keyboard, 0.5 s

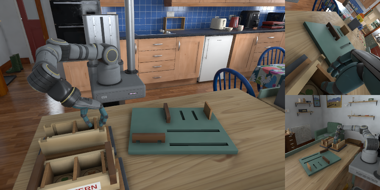R -163 353 488, 5 100 0, 95 -5 30, 22, tips 12 21 104, 17 56 105, 3 56 105. Base. Camera 444, 0 45 89, 100 0 0

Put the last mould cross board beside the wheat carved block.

> d94 r35 w33 e3 j1 z8
